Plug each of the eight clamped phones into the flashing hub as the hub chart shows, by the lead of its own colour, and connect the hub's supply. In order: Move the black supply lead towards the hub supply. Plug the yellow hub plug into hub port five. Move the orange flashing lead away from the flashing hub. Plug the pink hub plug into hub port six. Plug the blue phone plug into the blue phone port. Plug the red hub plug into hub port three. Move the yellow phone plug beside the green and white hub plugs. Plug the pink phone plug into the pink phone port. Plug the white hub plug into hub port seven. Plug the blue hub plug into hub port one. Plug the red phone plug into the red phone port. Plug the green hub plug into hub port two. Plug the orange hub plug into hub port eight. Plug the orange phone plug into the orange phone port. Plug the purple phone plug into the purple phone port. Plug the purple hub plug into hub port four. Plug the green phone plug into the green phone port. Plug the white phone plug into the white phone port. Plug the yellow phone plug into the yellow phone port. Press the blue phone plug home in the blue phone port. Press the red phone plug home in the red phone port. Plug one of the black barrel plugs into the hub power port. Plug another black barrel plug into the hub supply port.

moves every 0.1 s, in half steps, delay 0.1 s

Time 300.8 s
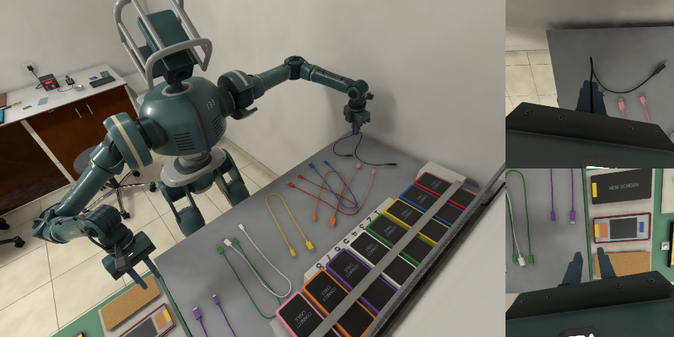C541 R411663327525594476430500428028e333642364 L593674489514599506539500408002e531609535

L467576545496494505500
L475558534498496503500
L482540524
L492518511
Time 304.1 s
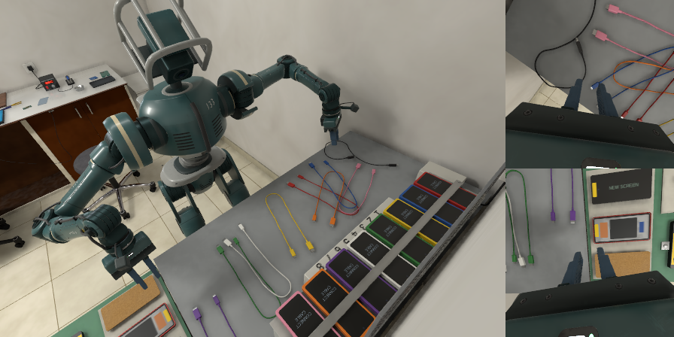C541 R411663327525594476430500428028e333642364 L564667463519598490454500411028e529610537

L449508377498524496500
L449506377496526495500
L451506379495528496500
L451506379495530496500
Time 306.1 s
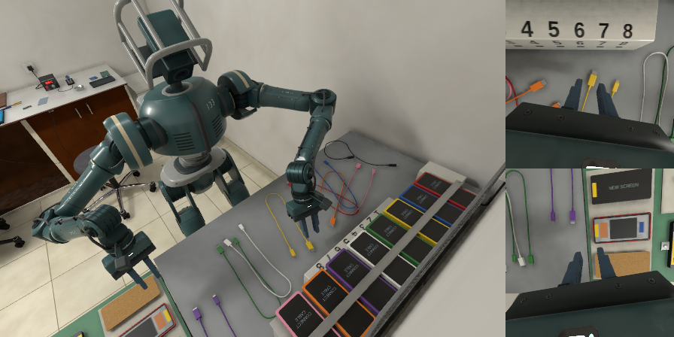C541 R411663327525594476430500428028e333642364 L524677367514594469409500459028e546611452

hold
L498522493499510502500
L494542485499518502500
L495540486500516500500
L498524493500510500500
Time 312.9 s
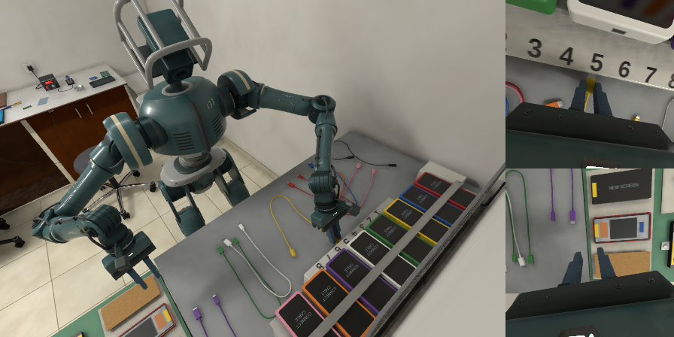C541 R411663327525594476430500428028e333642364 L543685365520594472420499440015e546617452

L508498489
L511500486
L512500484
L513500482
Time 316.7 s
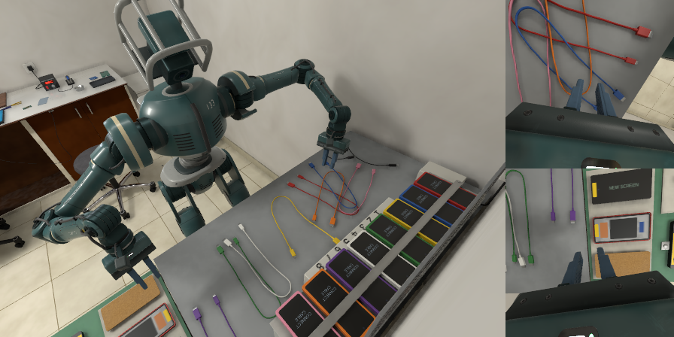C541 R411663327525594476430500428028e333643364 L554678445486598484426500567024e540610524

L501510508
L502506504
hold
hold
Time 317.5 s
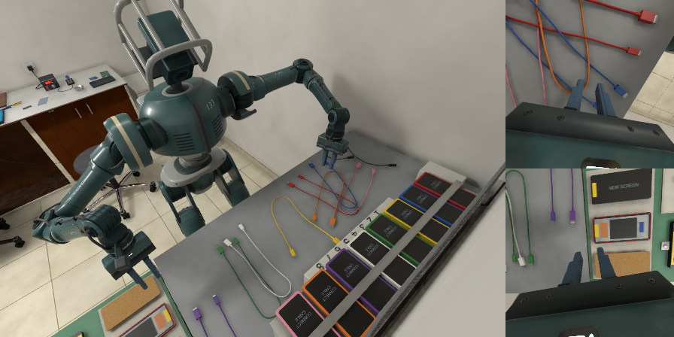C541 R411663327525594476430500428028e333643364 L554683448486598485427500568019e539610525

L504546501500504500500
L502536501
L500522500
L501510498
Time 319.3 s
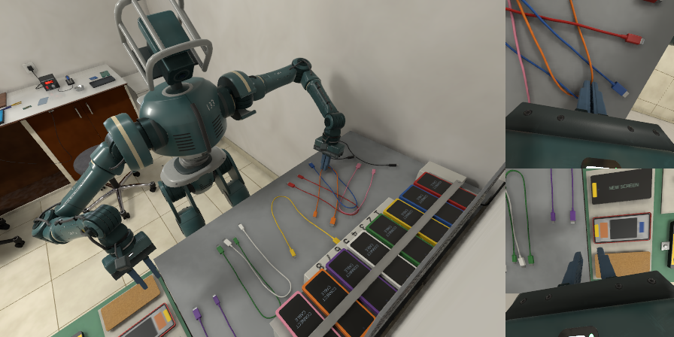C541 R411663327525594476430500428028e333643364 L551688456485598484429500570002e533609533

L471466553492494507500e443494560
L472458544491492508500e443500553
L476448532491492508500e446500542
L482440517491494508500e463502530
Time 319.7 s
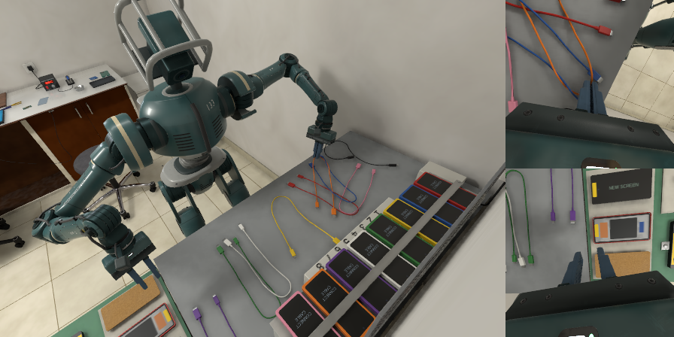C541 R411663327525594476430500428028e333643364 L545681465481596478425501566002e523608542

L488436503494494508500
L494438495495496506500
L496446492495496504500
L498468493
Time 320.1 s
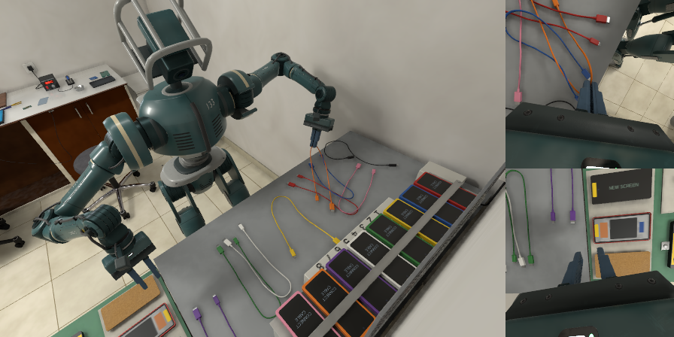C541 R411663327525594476430500428028e333642364 L543667467477593472423500563002e517608547

L500490497499500502500
hold
hold
hold
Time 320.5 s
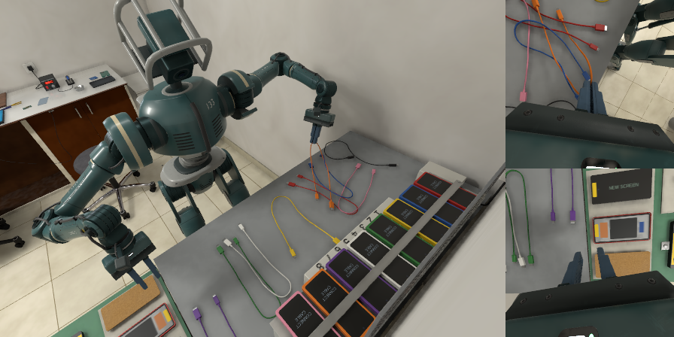C541 R411663327525594476430500428028e333642364 L542663466476593471422500563002e517608547

L502484487
L507468473500498500500
L513452460
L516442452499496502500
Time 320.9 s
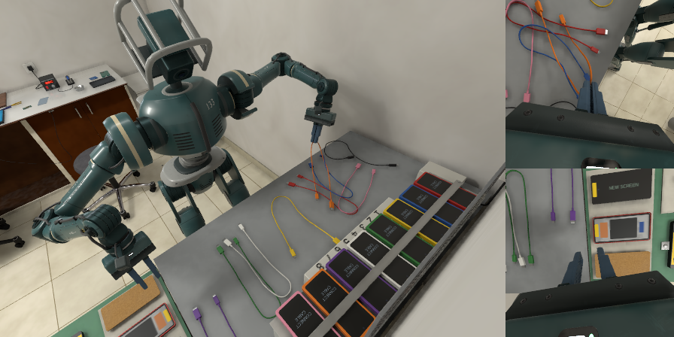C541 R411663327525594476430500428028e333642364 L543659462477593471422500562002e521608544

L515438449498494503500
L515436449496492502500
L515434449496492502500
L514434451496492502500
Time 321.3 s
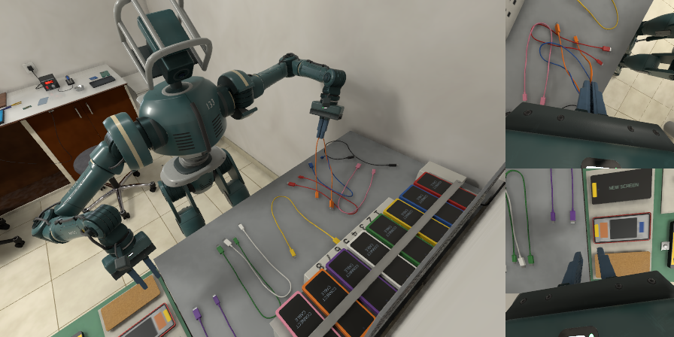C541 R411663327525594476430500428028e333642364 L546647453477592469419500559002e528608538

L510434453496492502500
L508432456496492502500
L504430461496490502500
L503428462496490502500
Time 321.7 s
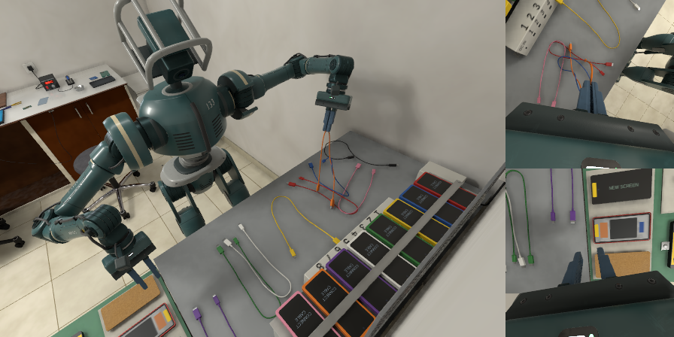C541 R411663327525594476430500428028e333642364 L549633443478591465416500554002e536607529

L499426464496492502500
L498426466498492503500
L497424468498492503500
L495424469496492502500
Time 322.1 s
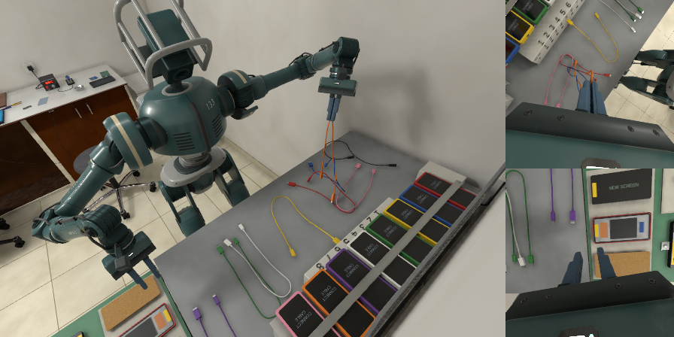C541 R411663327525594476430500428028e333642364 L549617435479590461412500548002e542604520

L495424469497492500500e517472458
L496426472497494500500
L496434475497496500500
L495450479
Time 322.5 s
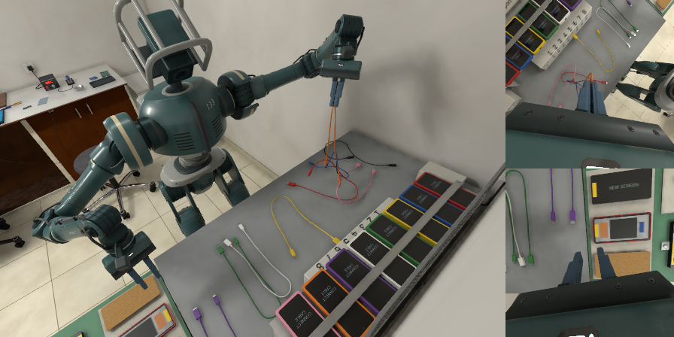C541 R411663327525594476430500428028e333642364 L548600429480589458410500543002e546598509

L498472489499498502500
L501490496
hold
hold
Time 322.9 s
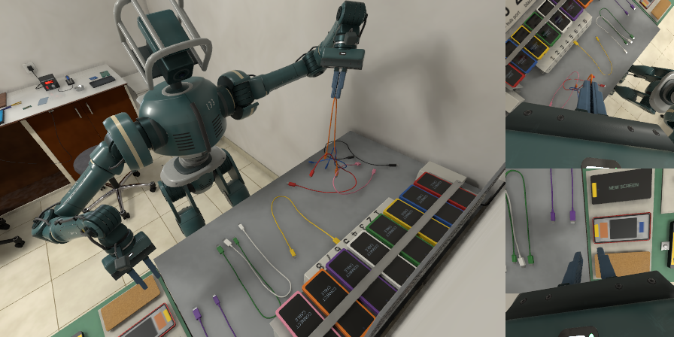C541 R411663327525594476430500428028e333642364 L548593426480588457409500542002e548595504

hold
hold
hold
hold
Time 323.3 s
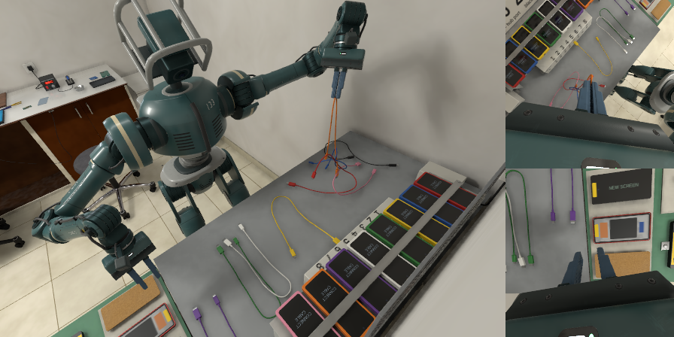C541 R411663327525594476430500428028e333642364 L548593426480588457409500542002e548595504

hold
hold
hold
hold
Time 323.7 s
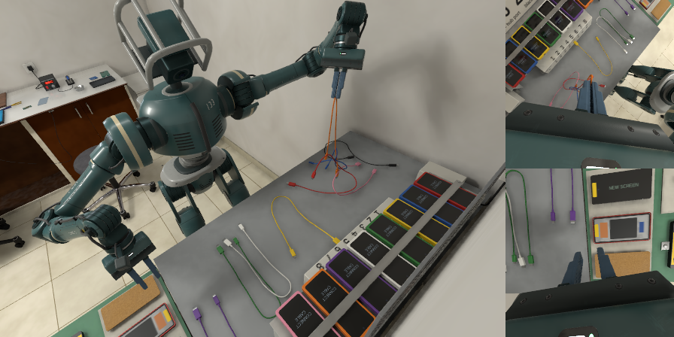C541 R411663327525594476430500428028e333642364 L548593426480588457409500542002e548595504

hold
hold
hold
hold
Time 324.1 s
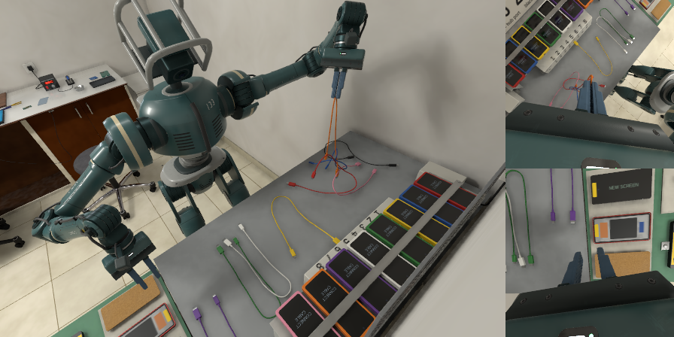C541 R411663327525594476430500428028e333642364 L548593426480588457409500542002e548595504

hold
hold
L504494498501482498500
L511490496501462498500
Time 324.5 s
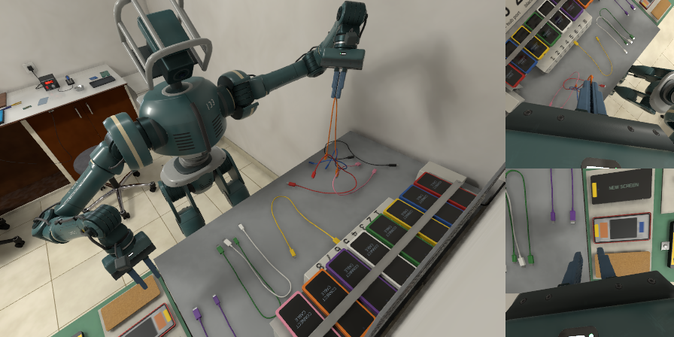C541 R411663327525594476430500428028e333642364 L548593426480588457409500542002e548595504

L515488494503442500500
L515486494503430500500
L515486494503424500500
L514488495503422500500e498478489
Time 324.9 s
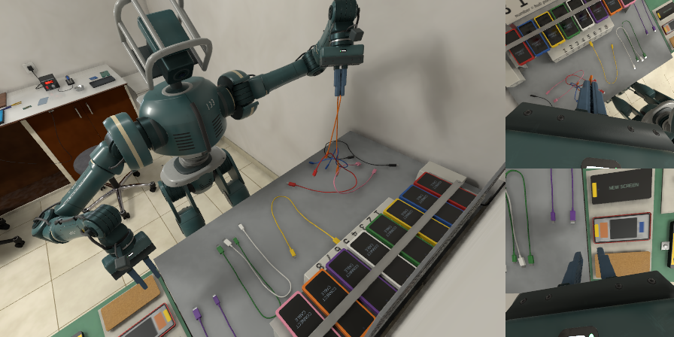C541 R411663327525594476430500428028e333642364 L551591425502589455400500496002e547593504

L514488495503420502500e499472482
L514488495503420502500e500472473
L512490494503422502500e497462470
L512488494502422501500e488446479
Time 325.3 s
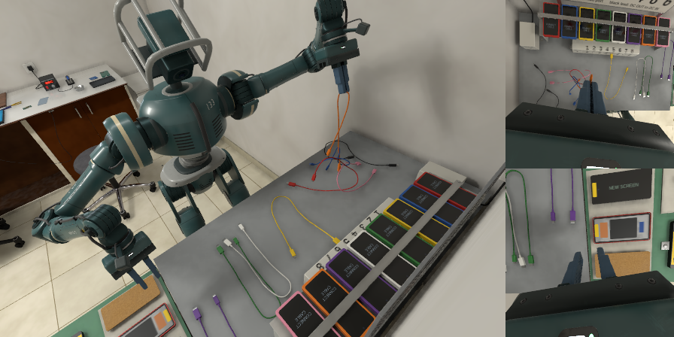C541 R411663327525594476430500428028e333642364 L554588424523590463415500447002e547589500

L514486495502420501500e480434480
L515486494500422503500e475430479
L515486494500434503500e474436478
L514488495499450502500e477448481
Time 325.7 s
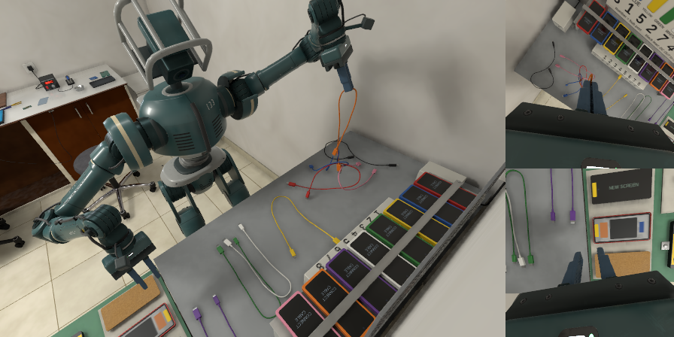C541 R411663327525594476430500428028e333642364 L557585422539591485464500407002e542572494

L508492499500472500500e486472489
L503496500500490500500
hold
hold
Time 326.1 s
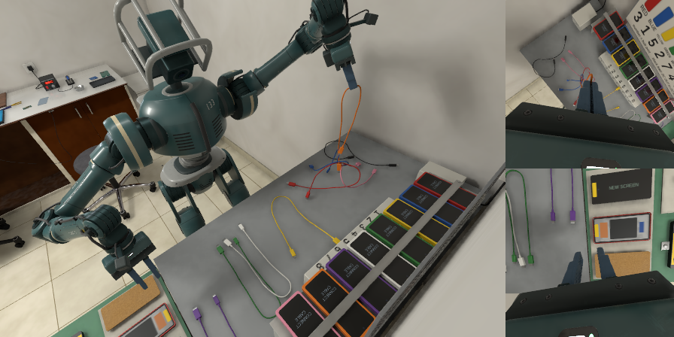C541 R411663327525594476430500428028e333642364 L559584422540591493482500402002e540569493

hold
hold
hold
hold
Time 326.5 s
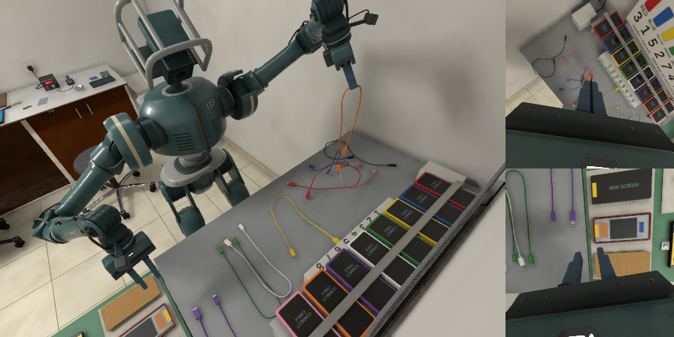C541 R411663327525594476430500428028e333642364 L559584422540591492482500402002e540569493

hold
hold
hold
hold
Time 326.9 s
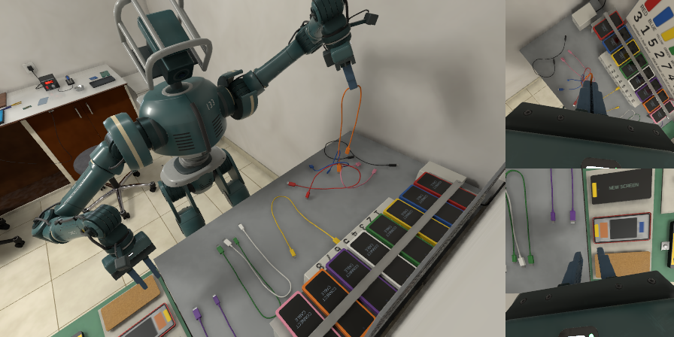C541 R411663327525594476430500428028e333642364 L559584422540591492481500402002e540569493

hold
hold
hold
hold
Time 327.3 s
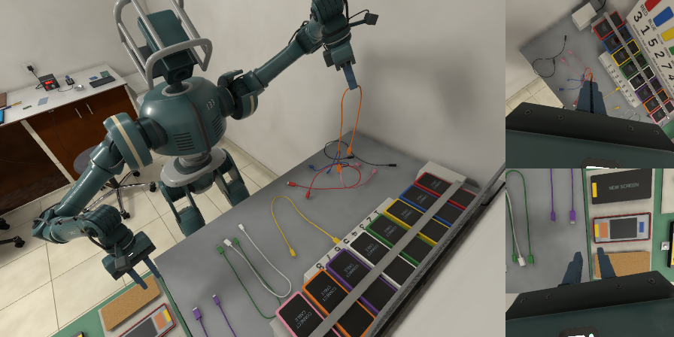C541 R411663327525594476430500428028e333642364 L559584422540591492481500402002e540569493

hold
hold
hold
hold
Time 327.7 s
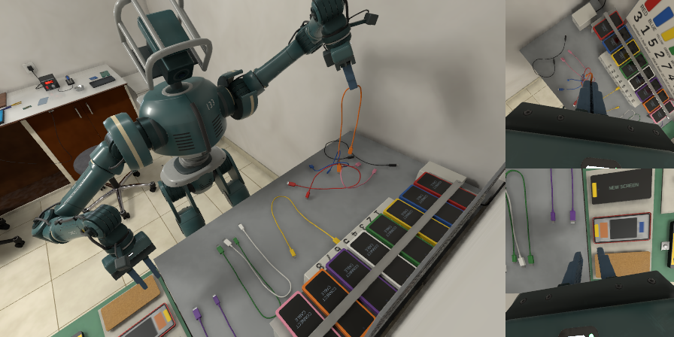C541 R411663327525594476430500428028e333642364 L559584422540591492481500402002e540569493

hold
hold
hold
hold
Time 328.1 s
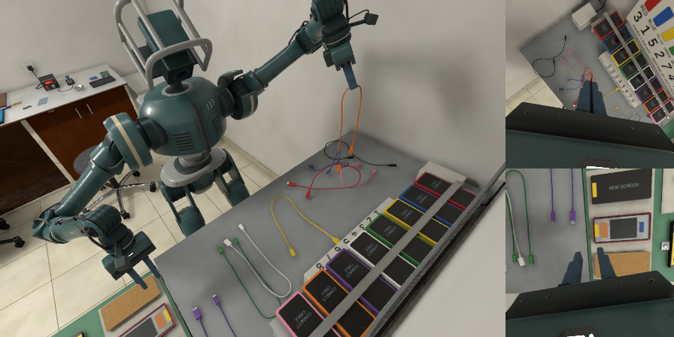C541 R411663327525594476430500428028e333642364 L559584422540591492481500402002e540569493

L494528495500512500500e501504516
L488546489500522500500e502510524
L486496489500528500500e496496509
L486444489500528500500e489480494
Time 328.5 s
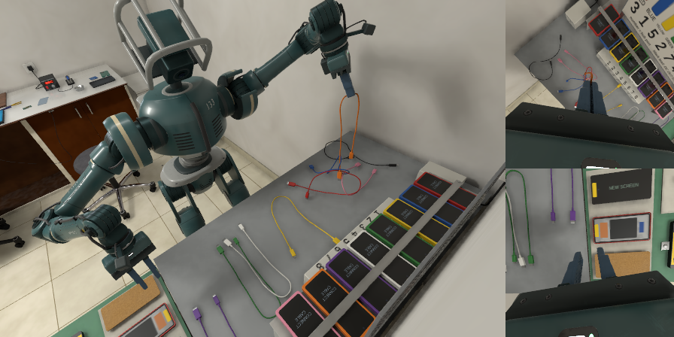C541 R411663328525594476430500428028e333642364 L557588420539591487469500405002e540569496

L482482487500528500500
L481544486500528500500
L485512486500528500500
L482452487499528502500
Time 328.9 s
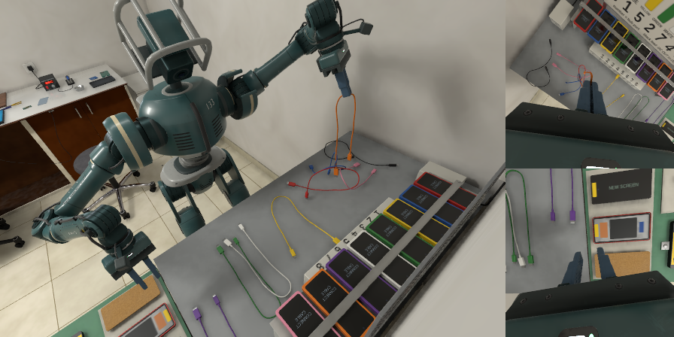C541 R411663328524594476430500428028e333642364 L553587418535591480449500414002e541570496

L478482486500528500500
L481544486500528500500e509522514
L485514486500528500500e501506506
L484446488500526500500e488476486
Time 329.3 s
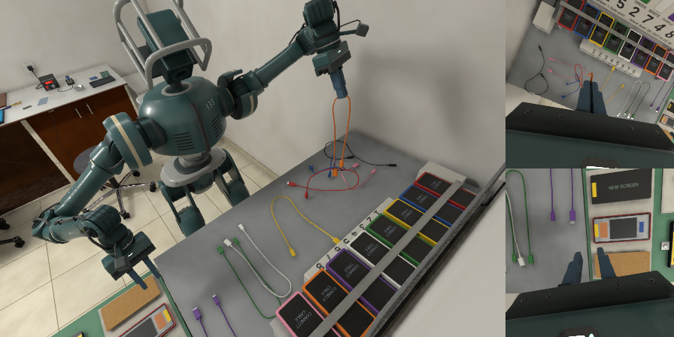C541 R411663328524594476430500428028e333642364 L550587415530591473432500426002e541571496

L484440491500516500500
L492476497
hold
hold
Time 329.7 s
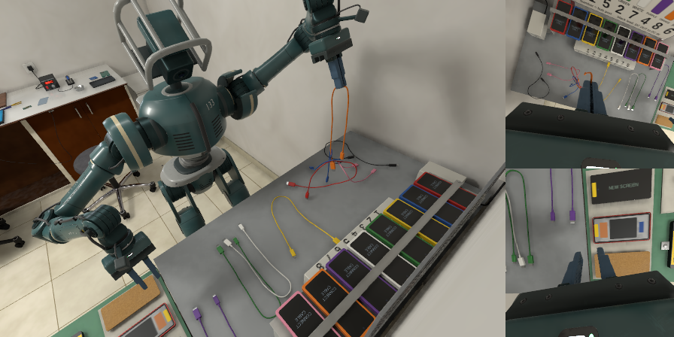C541 R411663327525594476430500428028e333642364 L548579414528591471427500431002e539567494

hold
hold
hold
hold
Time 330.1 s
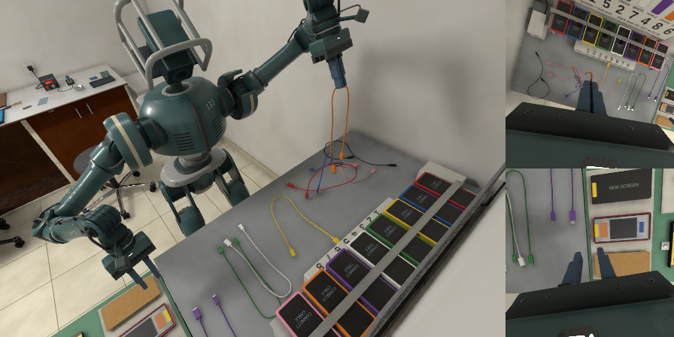C541 R411663327525594476430500428028e333642364 L547579414528591471427500431002e539568494

hold
hold
hold
hold
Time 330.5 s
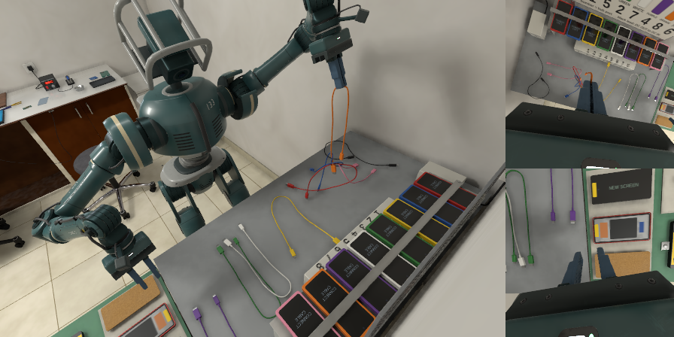C541 R411663327525594476430500428028e333642364 L547579414528591471428500431002e540568494

hold
hold
hold
hold
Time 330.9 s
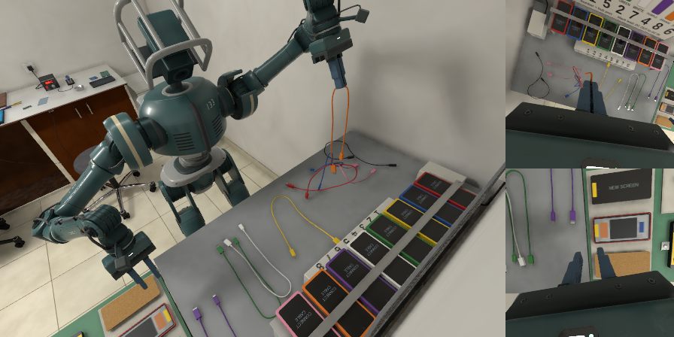C541 R411663327525594476430500428028e333642364 L547579414528591471428500431002e540568494

L498502499
L489514492500506500500
L479528482500512500500
L469540475500518500500
L463548470498522499500
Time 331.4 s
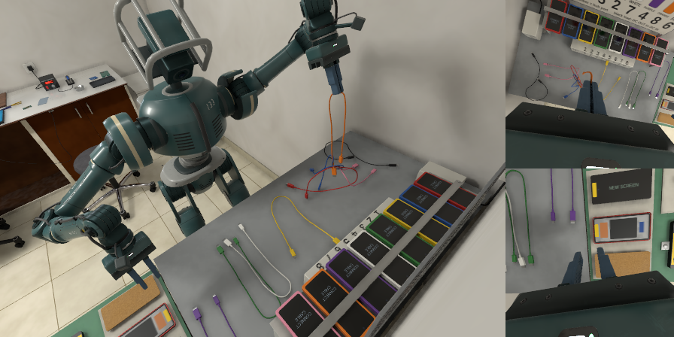C541 R411663327525594476430500428028e333642364 L543585410526591468422500437002e541569493

L460550470498528499500
L460550470499530502500
L460550470499532502500
L461550469498534499500
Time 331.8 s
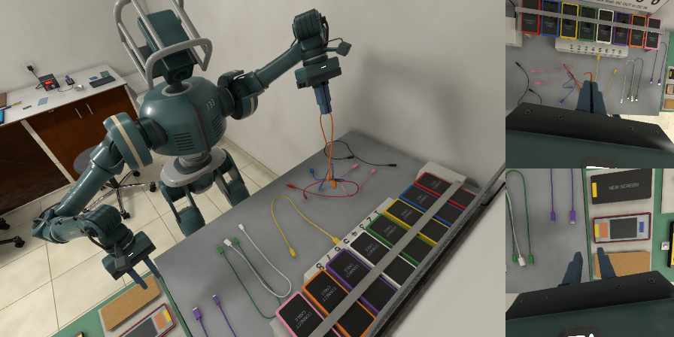C541 R411663327525594476430500428028e333642364 L536594405520591464412500452002e542572492

L461550471498536499500e508512493
L461550471500536500500
L463550473499536502500
L461550471497536500500
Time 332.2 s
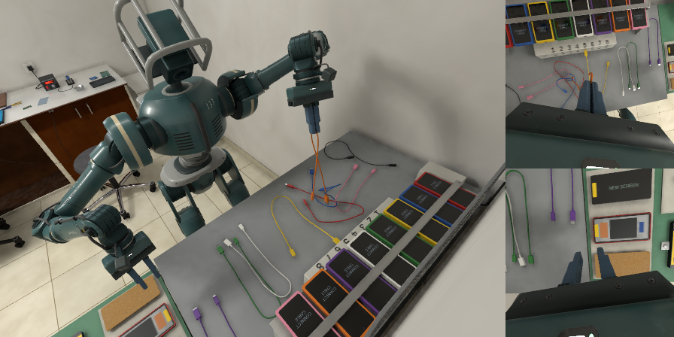C541 R411663327525594476430500428028e333642364 L527605398510591459403500477002e544575490

L463550473497536500500
L462552474498536499500
L462554474500534500500
L463556475500530500500
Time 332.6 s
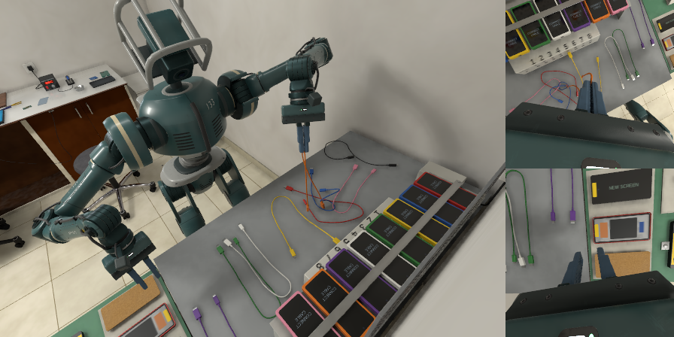C541 R411663327525594476430500428028e333642364 L518618392497590457400500507002e547581485

L465556474500528500500e505512474
L465558474498526499500e503510472
L463558475497522500500
L465560477499518502500
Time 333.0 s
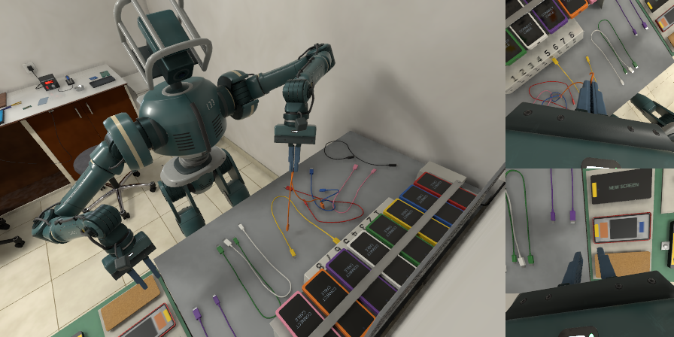C541 R411663327525594476430500428028e333642364 L511629387490590458403501524002e548583480

L465562477500510500500
L466562475
L468552479
L475540484
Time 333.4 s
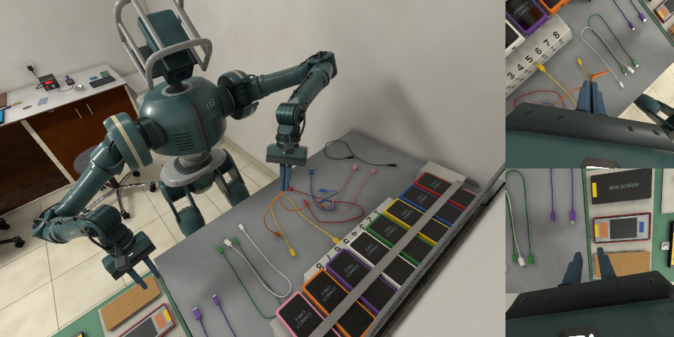C541 R411663327525594476430500428028e333642364 L504642382487590458405500531002e548587471

L487522490
L497508498
hold
hold
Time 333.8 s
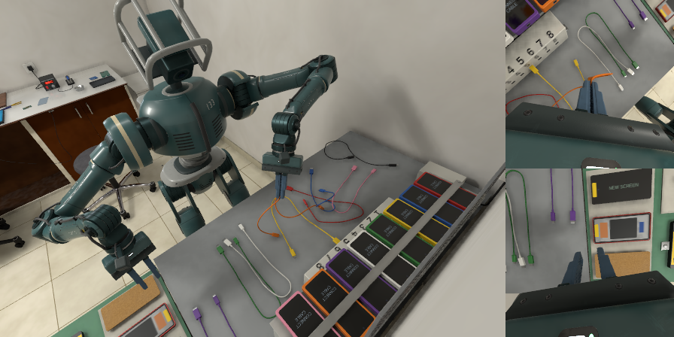C541 R411663327525594476430500428028e333642364 L501646380487590458405500530002e548588467

hold
hold
hold
hold
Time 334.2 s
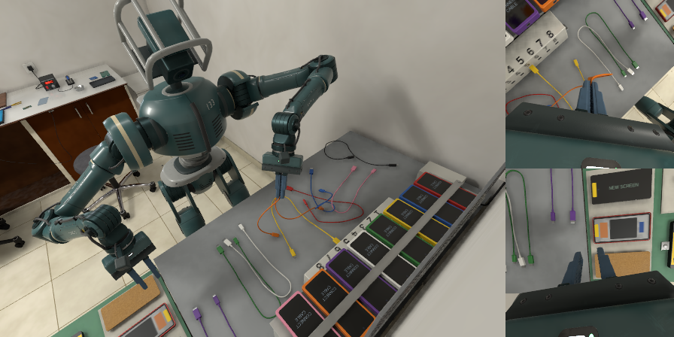C541 R411663327525594476430500428028e333642364 L501646380487590458405500530002e548588467

L490486493e494486491
L478470483e488476479
L469456477497502500500e485472474
L466446475
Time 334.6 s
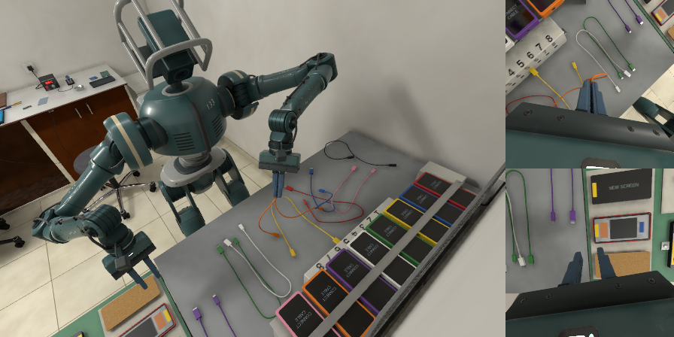C541 R411663327525594476430500428028e333642364 L498642378487590458405500530002e547585465

L471436481497502500500
L477434491497502500500
L487430498496502502500
L494428505498502503500
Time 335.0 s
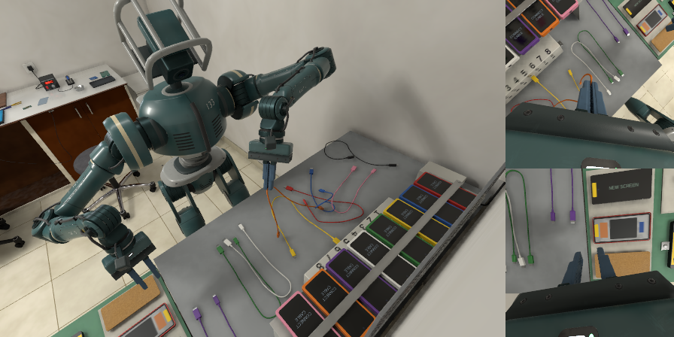C541 R411663327525594476430500428028e333642364 L493628375486589456405501532002e544580461

L499428512498502503500e493474520
L496430515497504500500
L491430516497504500500
L485430514496502502500
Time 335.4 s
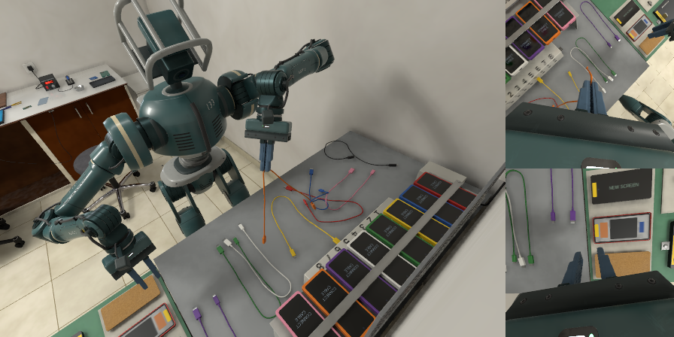C541 R411663327525594476430500428028e333642364 L492613377484588455406500534002e542575464

L479434512
L472436511499502502500
L468442509e481468496
L471452506
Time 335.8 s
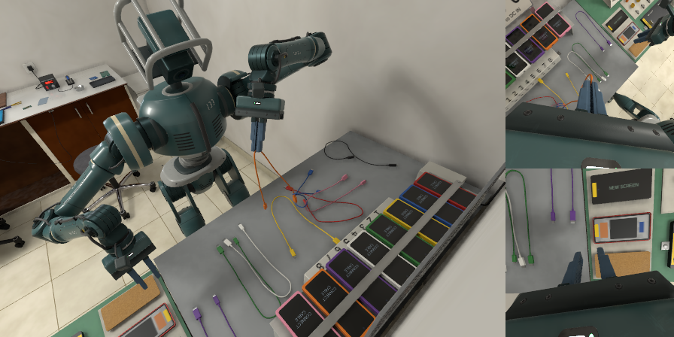C541 R411663327525594476430500428028e333642364 L486597380482587454406500535002e539568465

L482474504
L494492501497500500500
hold
L500500500500500500500
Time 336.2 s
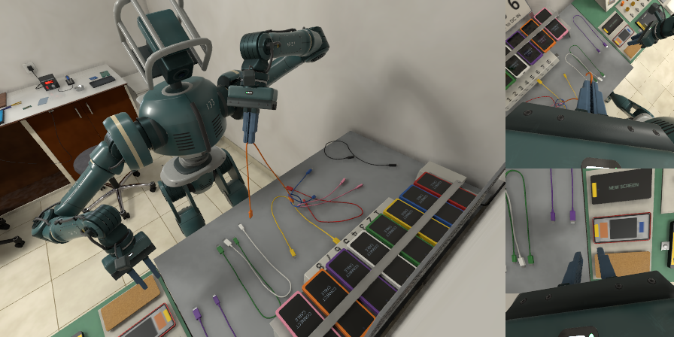C541 R411663327525594476430500428028e333642364 L484594381482586453406500535002e537566465

hold
hold
hold
hold
